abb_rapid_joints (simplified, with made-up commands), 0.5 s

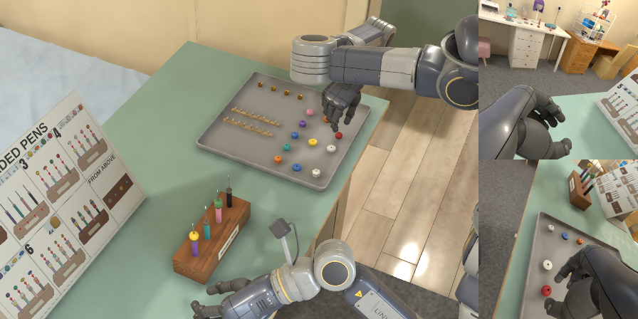R joints 17 82 109 97 -71 -108 -167, 285 -430 49, 0 0 -100, 65 76 0, 14, tips 15 26 124, 15 68 126, 7 44 74, -10 41 66, -21 39 59. L joints 56 11 -71 121 -22 -70 100, 526 190 160, 73 -37 -57, -45 -89 0, 25, tips 15 -27 124, 21 -66 125, 4 -67 125, -12 -67 122, -27 -69 109. Torso joints 627. Base. Camera 393 808 1111, 9 -71 -70, -99 -12 0
T_ROB_R: MoveAbsJ [17.0,81.9,109.1,97.4,-70.8,-108.4,-166.7], v10, fine, tool0;
T_ROB_R: g_MoveTo 14.3;
T_ROB_R: Set_thumb [15.5,26.4,124.3];
T_ROB_R: Set_index [14.6,67.9,125.8];
T_ROB_R: Set_middle [6.6,43.5,74.1];
T_ROB_R: Set_ring [-9.7,40.6,65.6];
T_ROB_R: Set_little [-21.2,39.4,59.1];
T_ROB_L: MoveAbsJ [56.1,11.2,-71.2,120.5,-22.3,-70.2,99.9], v10, fine, tool0;
T_ROB_L: g_MoveTo 24.6;
T_ROB_L: Set_thumb [15.1,-27.0,124.3];
T_ROB_L: Set_index [20.9,-66.4,125.3];
T_ROB_L: Set_middle [4.1,-66.8,125.2];
T_ROB_L: Set_ring [-12.4,-67.0,121.7];
T_ROB_L: Set_little [-27.4,-69.1,109.2];
Set_torso [627.0];
Set_base [0.0,0.0,0.0];

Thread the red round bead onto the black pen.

T_ROB_R: MoveAbsJ [18.0,82.2,114.2,95.7,-71.0,-103.5,-168.1], v50, fine, tool0;
T_ROB_R: g_MoveTo 14.1;
T_ROB_R: Set_thumb [16.1,26.0,124.3];
T_ROB_R: Set_index [14.5,67.6,125.8];
T_ROB_R: Set_middle [6.5,43.5,73.5];
T_ROB_R: Set_little [-21.0,39.3,59.1];
T_ROB_L: MoveAbsJ [56.3,11.0,-71.2,120.5,-22.4,-70.0,99.8], v10, fine, tool0;
T_ROB_L: g_MoveTo 25.0;
T_ROB_L: Set_thumb [15.1,-26.8,124.3];
T_ROB_L: Set_index [20.9,-67.0,125.5];
T_ROB_L: Set_middle [4.1,-66.7,124.8];
T_ROB_L: Set_ring [-12.4,-67.1,121.7];
T_ROB_L: Set_little [-27.3,-69.1,109.2];
Set_base [-0.1,-0.1,0.0];
